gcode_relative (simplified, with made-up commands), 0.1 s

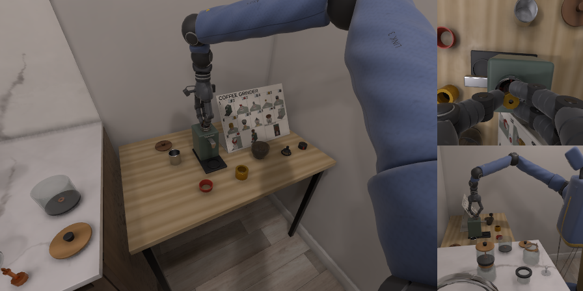R 864 -191 217, 0 0 -100, 99 14 0, 7, tips 0 -19 176, 15 8 176, -15 15 178. Base. Head -17 37. Camera 139 -30 635, 76 -24 -61, -30 -96 0

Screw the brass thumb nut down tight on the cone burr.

G91 G1 X0.1 Y-0.2 Z-0.5 A0.0 B0.0 C-0.4 S0.0
M100 (thumb) 0.0 1.1 -0.2
